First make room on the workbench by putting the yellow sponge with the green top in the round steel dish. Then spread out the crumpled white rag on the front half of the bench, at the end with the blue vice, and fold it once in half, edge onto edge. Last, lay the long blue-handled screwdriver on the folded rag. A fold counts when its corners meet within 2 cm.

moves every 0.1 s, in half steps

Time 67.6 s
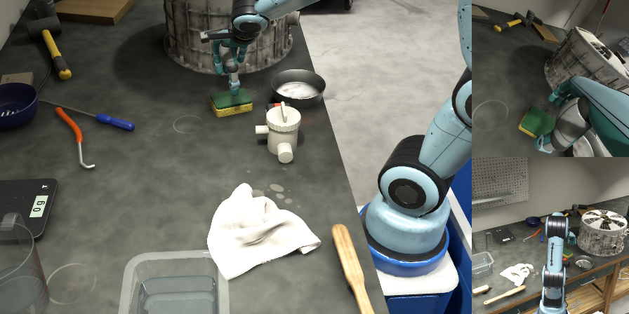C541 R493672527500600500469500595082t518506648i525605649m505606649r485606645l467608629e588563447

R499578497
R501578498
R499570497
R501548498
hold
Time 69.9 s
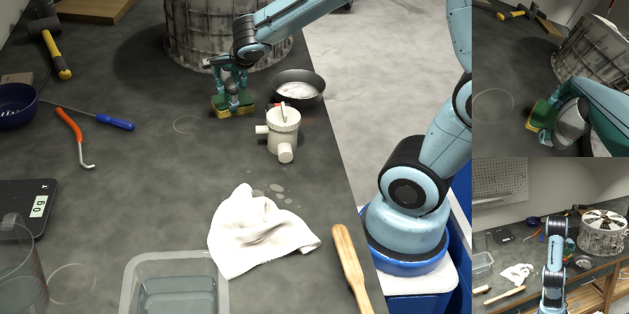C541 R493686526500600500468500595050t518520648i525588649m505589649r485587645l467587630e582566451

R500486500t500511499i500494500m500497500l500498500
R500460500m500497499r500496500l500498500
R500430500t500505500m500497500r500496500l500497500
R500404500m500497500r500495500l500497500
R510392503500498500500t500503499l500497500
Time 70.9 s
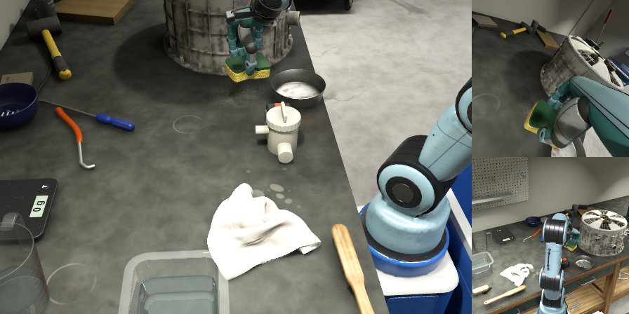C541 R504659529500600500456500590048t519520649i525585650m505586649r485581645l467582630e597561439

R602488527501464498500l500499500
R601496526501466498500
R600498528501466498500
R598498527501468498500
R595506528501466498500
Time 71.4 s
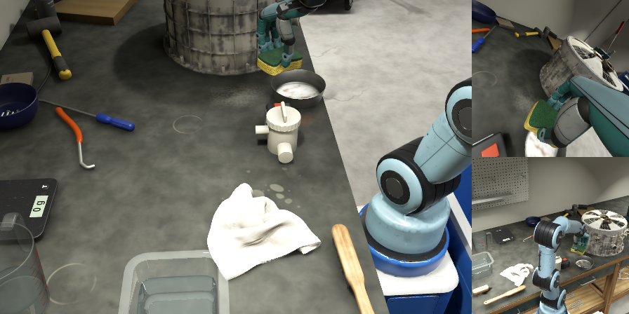C541 R524658534500600500437500578048t519520649i525585650m505586649r485581645l467581630e601561429

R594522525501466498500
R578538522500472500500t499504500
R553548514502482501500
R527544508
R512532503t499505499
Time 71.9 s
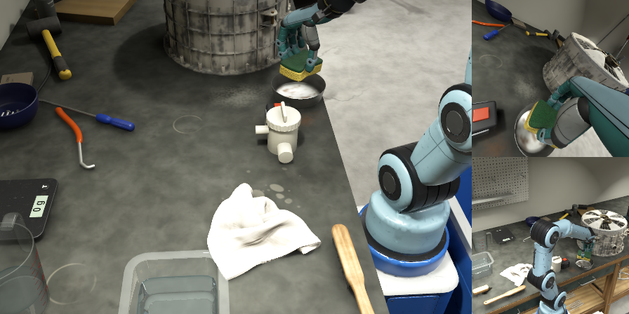C541 R536665537500600500427500568049t518519649i525585650m505586649r485581645l467581630e596562428

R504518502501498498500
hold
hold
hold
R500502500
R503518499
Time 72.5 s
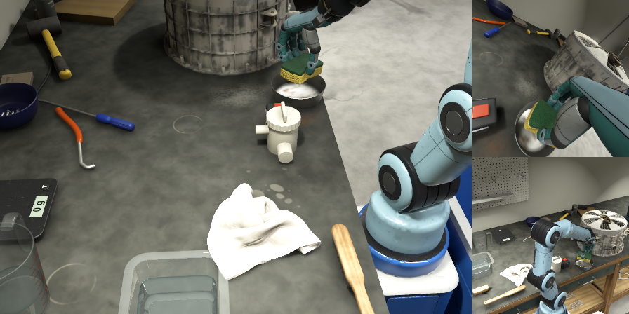C541 R536667538500600500426500567049t518519648i525585650m505586649r485581645l467581630e595562429

R504538497
R506554496
R506560496
R504560497
R503560499
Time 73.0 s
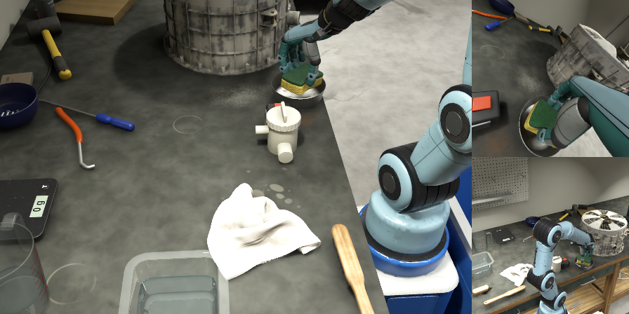C541 R537676537500600500426500567049t518519648i525585650m505586649r485581645l467581630e594563432

R501556498
R501550498
R500534500
hold
hold
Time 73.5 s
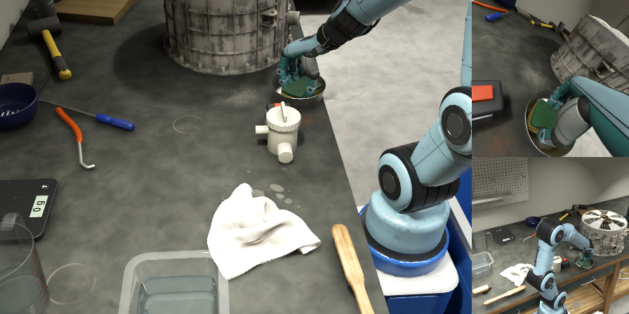C541 R537684537500600500426500567048t518519648i525585650m505586649r485581645l467581630e592564436

hold
hold
Rt500504500i500499500m501500500r500500499l500502500
Rt499499500i500506500m500506500r500508500l500510501
Rt499494500i500513500m500513500r501513500l500518501
Rt499492500i500513500m500513500r501514500l500519500
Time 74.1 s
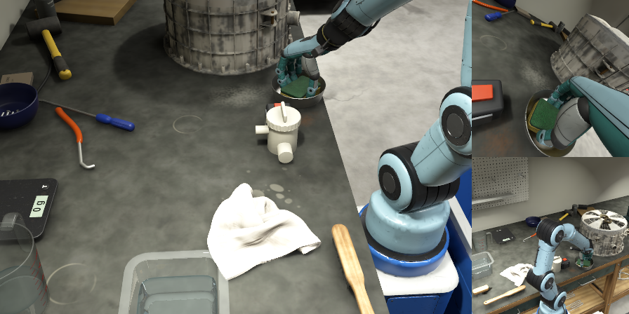C541 R537685537501600500426500567061t518515648i525594650m505595649r485591645l467595631e592564436

Rt500493499i500510499m500510499r500515499l501512499
Ri500504499m500504499r500510499
Rt500499500m500501500r500505500
Rr500499500
R500488500r500499500l500501500
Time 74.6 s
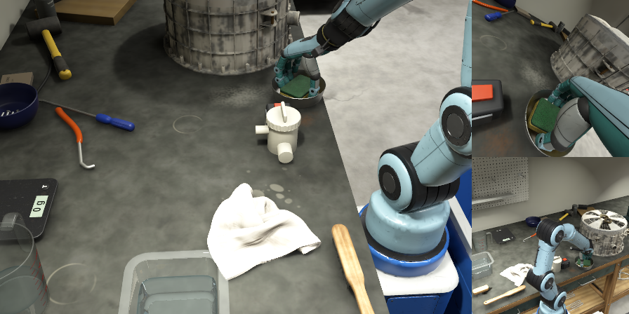C541 R537685537500600500426500567073t518510648i525601649m505601649r485602645l468603630e592564436

R500468500
R500440500
R500414500
R501400498
R500396500
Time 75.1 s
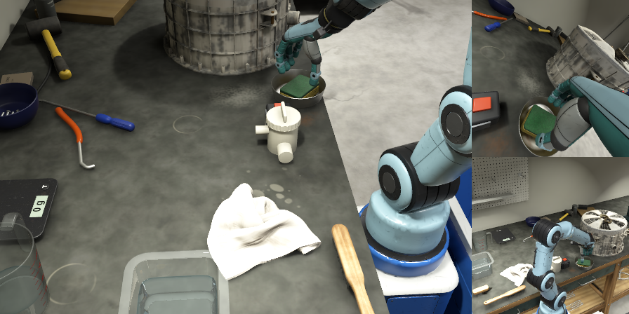C541 R537672537500600501426500567072t518511648i525601649m505601649r485602645l467604630e594562431

R500404500
R500420500
R502444501
R500468500
hold
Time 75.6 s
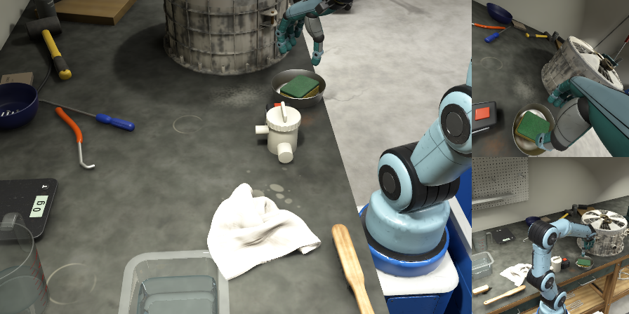C541 R537659537501600500426500567072t518511648i525601649m505601649r485602645l467604630e597562424

R500494500
hold
hold
hold
R492496474500496500500t500503500i500496500m500496500r500496500l500498500
R485492444500490500500t500506500i500492500m500493500r500493500l500494500
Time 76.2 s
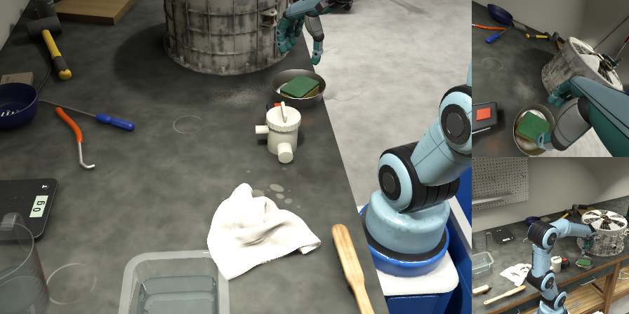C541 R536658535500600500426500567069t518512648i525599649m505599649r485600645l467602630e597562424

R472488407500484500500t500509500i500490501m500490500r500490500l500491500
R465484379500480500500t500511500i500489501m500489500r500489500l500490500
R459484363499478502500t500510500i500495500m500495500r500495500l500491500
R459482354499478502500t500503500i500495500m500495500r500495500l500497500
R458486351499478502500t500503500l500497500
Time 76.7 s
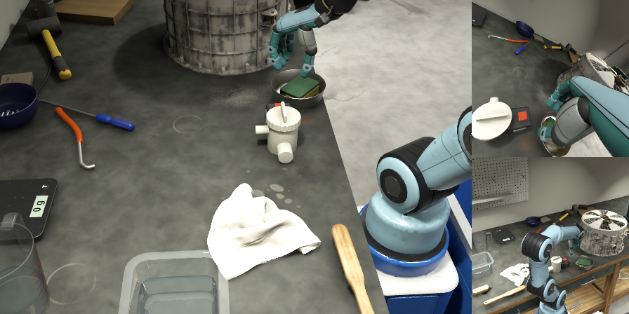C541 R529655512500600501418500557046t518524648i525587650m505587649r485588645l467590630e610566411

R456488350497476501500t500502499i500496499m500498499
R456494350497476501500t500507499i500495499m500498500
R457500353497476501500t500501500i500501500m499500500
R459506358497478501500i500502500m500500501
R460508366497480501500
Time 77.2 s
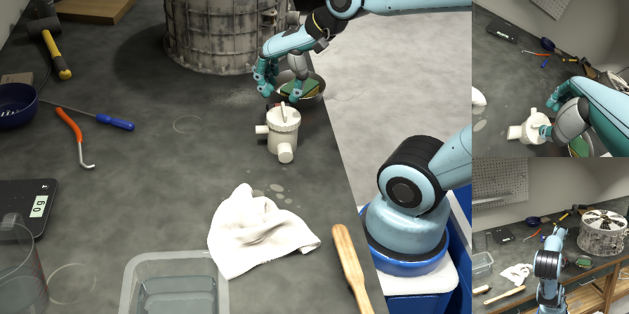C541 R521655484501600501410500543041t518526648i525585649m505586649r485587645l467589630e634573411

R462512371497482501500
R463516374497482501500
R463520374497482501500
R462524371497480501500
R460524370497480501500
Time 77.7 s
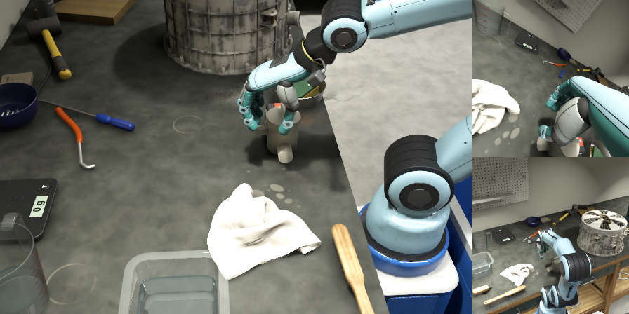C541 R513658460501600501405500532042t518526648i525585649m505586650r485587645l467589630e647574434

R460526366497480501500
R460526361497480501500
R458528356497480501500
R457528353497480501500e400478585
R456532350497478501500
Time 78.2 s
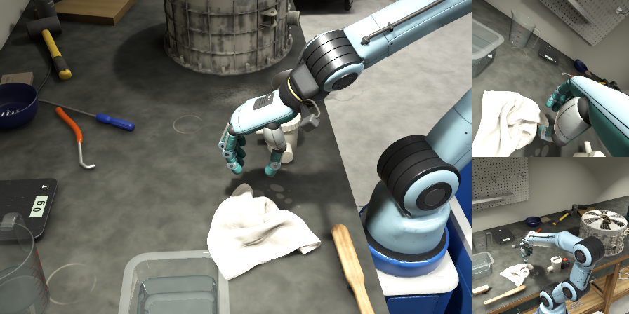C541 R505663434500600501402500520042t518526648i525585649m505586650r485587645l467589630e637570458

R456538350497478501500
R457550358497480501500
R461560368
R469564390496492500500
R478558416
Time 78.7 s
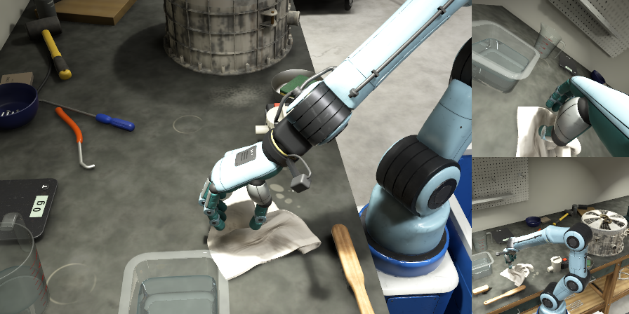C541 R498673409500600501400500510042t518526648i525585649m505586650r485587645l467589630e613566461

R486544447
R492528470
hold
hold
R498502499500500500500
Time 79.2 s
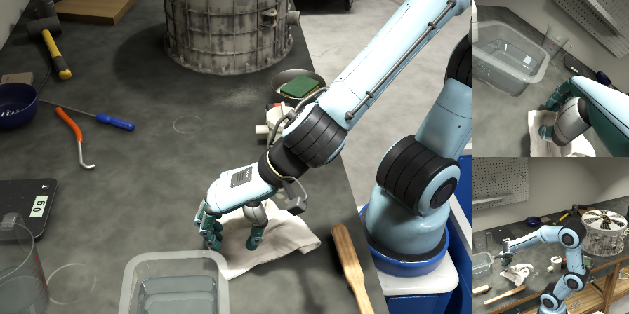C541 R496677404500600500400500509042t518526648i525585649m505586650r485587645l467589630e605566458

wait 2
R500500500
hold
R500512500
R499528502
R498542504
R498550504
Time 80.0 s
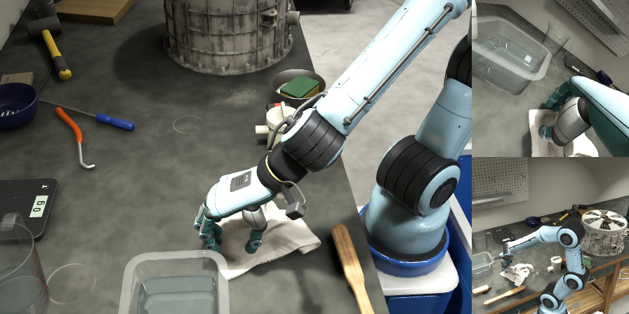C541 R496680404500600500400500509042t518526648i525585649m505586650r485587645l467589630e604566457

R498550504
R500548504
R501536503
hold
hold
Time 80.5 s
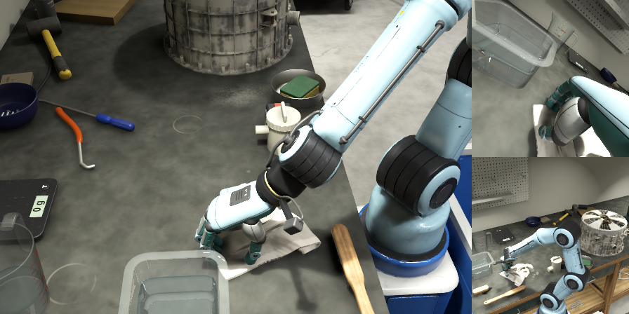C541 R496688404500600500400500509042t518526648i525585649m505585649r485587645l467589630e600568454

R500506500
Ri500500501
Rm500500499
Ri500501501
R483506503500502500500m500501500
R457506506500504500500
R427506509500506500500
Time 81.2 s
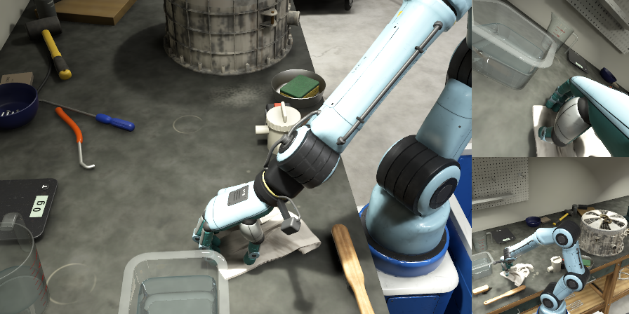C541 R494688405500600500401500510044t517523648i525584649m505585649r485587645l467589630e599567453

R404506512500510500500t501503499
R389506514500510500500i500503500
R384506515502512501500t501504499m499502501
R380506518502512501500i501504500
R381506521502512501500
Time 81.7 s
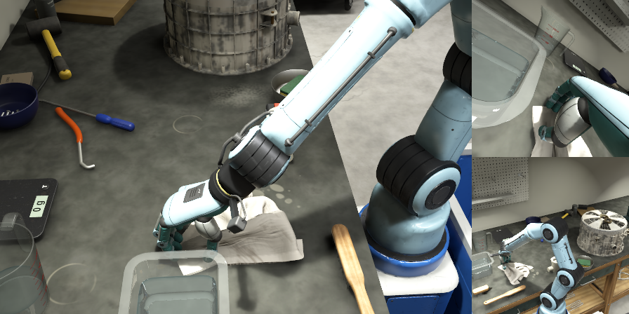C541 R474689407501600500401501516041t518526648i525584649m504584649r485587645l467589630e584567444

R381504525500512500500t500502500i501504500m500503501
R382504530499514502500
R382504534499514502500
R384504538501516503500i500503501m500504502
R384506542502516501500
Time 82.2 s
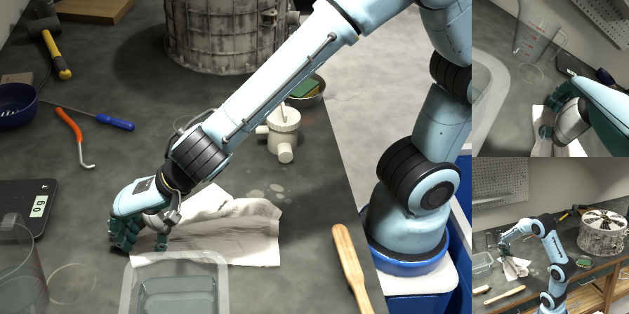C541 R452689412501600500403501525042t518526648i526587649m504584649r485587645l467589630e566569439

R387506546502516501500t500501501i499502501
R389506547500516500500m500504501
R393506548500516500500
R404506543502514501500i500501500m500505501
R421506535501510503500
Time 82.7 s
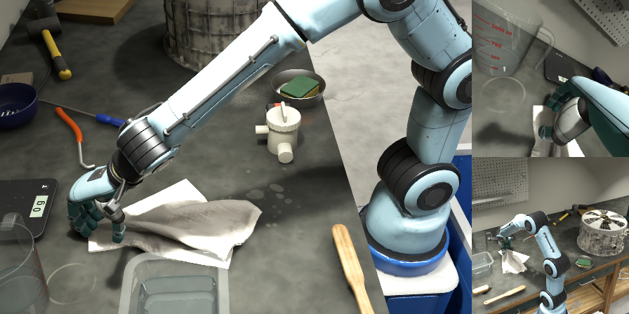C541 R431688421501600500406501535043t518525649i525587649m505585649r485587645l467589630e550572437

R444506524501508503500t500503499
R466506515
R483506507
hold
Ri501501500m501503501
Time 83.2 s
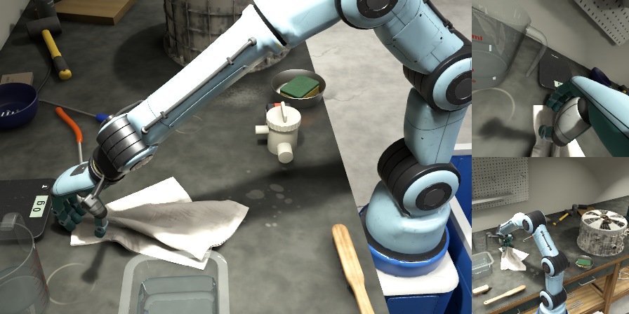C541 R424688424500600500408500538042t518526648i525586649m505586649r485587645l467589630e545574437

Ri501500500
hold
Rm500503501
hold
R499488502
R499462502m499503501
R507438508500496500500
R522420515500490500500t500499500i499499500m499500500
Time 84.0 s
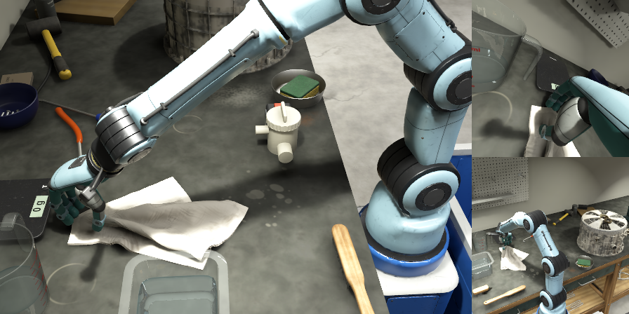C541 R425683425500600500407500537042t518528648i526586649m504589650r485587645l467589630e546573437

R544432532500480500500m500498499
R566454547500468500500m500497499
R582480559500458500500t500499500
R592494566500454500500e583454535
R591500566500456500500e572456530
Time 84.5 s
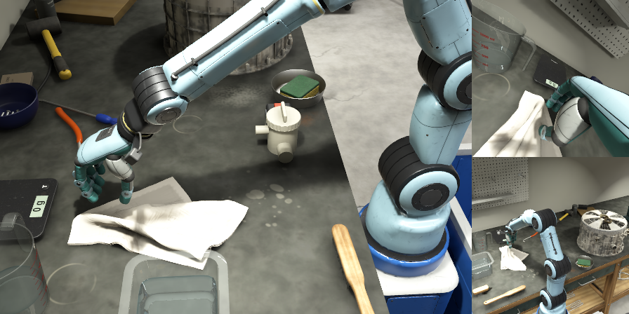C541 R438676434500600500401500515042t518526648i525585649m504586649r485587645l467589630e561566443

R582504559500460500500
R573504555501464498500
R568504552501466498500e557496514
R568504552501466498500e563510512
R567502550500466500500e565520509
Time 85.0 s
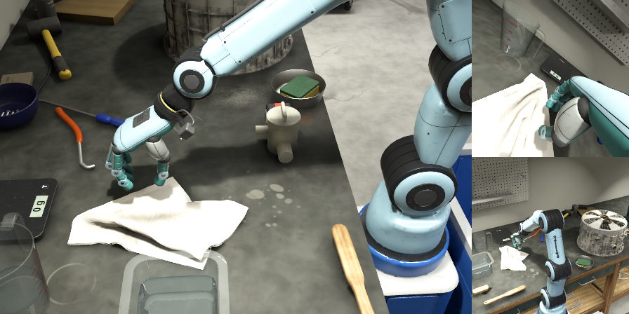C541 R453677445500600500400500491042t518526648i525585649m504586649r485587645l467589630e573561447

R560504542500470500500
R547502531499476502500
R530502521500484500500
R518502513
hold
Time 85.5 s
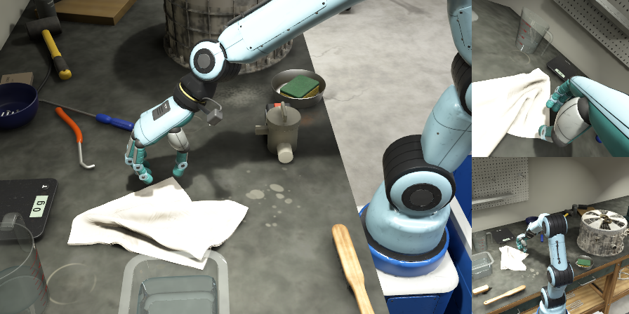C541 R460677450500600500402500478042t518526648i525585649m504586649r485587645l467589630e581564448

hold
hold
hold
R500514500
R499530502
R498546504
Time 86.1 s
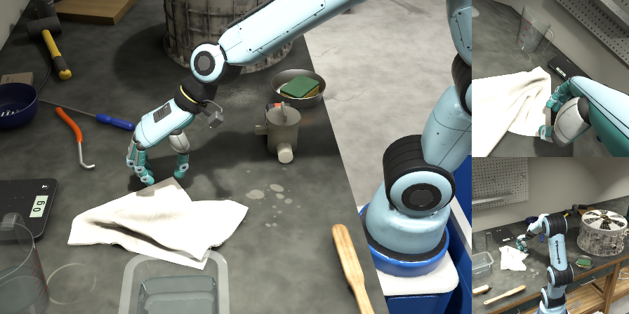C541 R460680450500600500402500478042t518526648i525585649m504586649r485587645l467589630e581565448

R498550504
R500550504
R500544504
R500532504
R499520506
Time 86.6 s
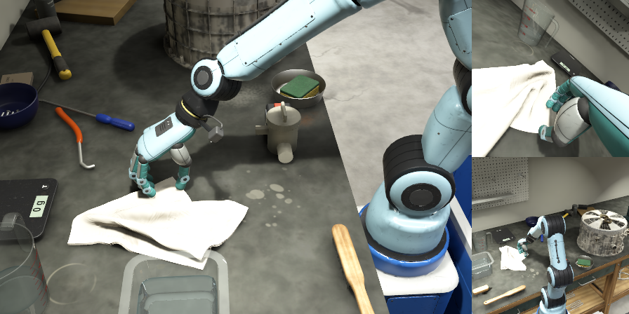C541 R460688451500600500402500478042t518526648i525585649m504586649r485587645l467589630e576568448

R495508524499494502500
R489504546500490500500
R483504572500484500500
R479504590500480500500i501501500
R478504602500478500500t499499500
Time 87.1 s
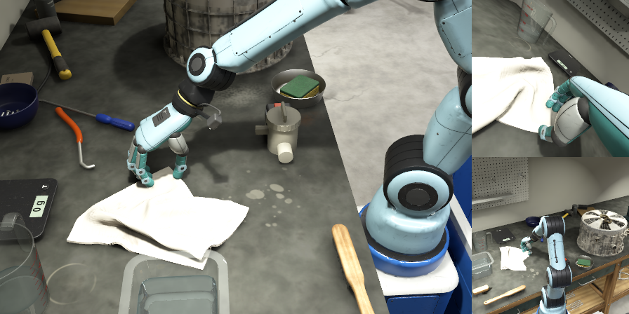C541 R458689461500600500405500470041t519526648i525585649m505585649r485587645l467589630e573570450

R478504607500476500500m501501501
R478504607501478498500
R479504603503478499500
R482504589503482499500t498500500i499500500
R486504571502484501500m499500500
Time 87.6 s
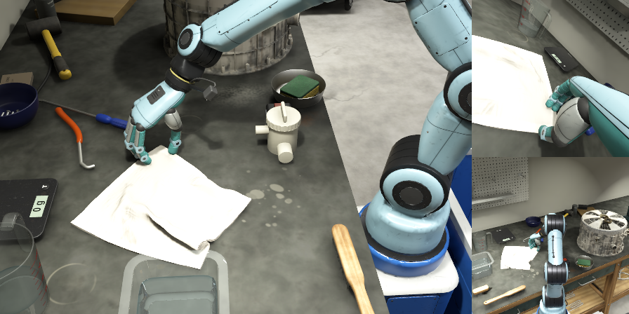C541 R454688480500600500410500456042t518526648i525586649m506586649r485587645l467589630e564574458

R491504547
hold
R498504513501498498500t500499501
hold
hold
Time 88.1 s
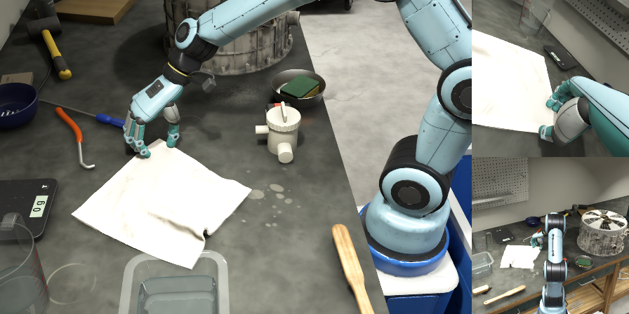C541 R453688485500600500412500453042t518526648i525586649m505586649r485587645l467589630e561575461

hold
hold
R500478500
R504452497
R518428486500504500500
R536418471500506500500t500500499
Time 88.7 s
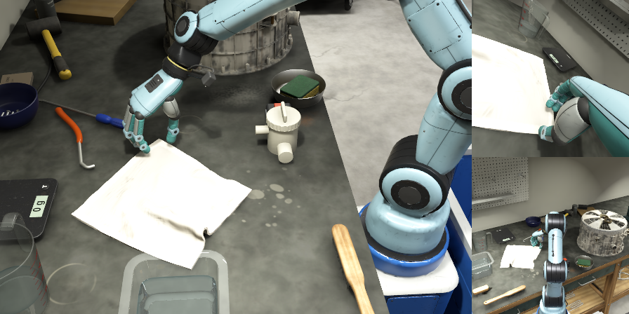C541 R453683484500600500411500453043t517525649i525586649m505586649r485587645l467589630e563573459

R563438448500510500500
R586464428500514500500
R601488413500516500500
R610500409498518499500
R611506407498518499500
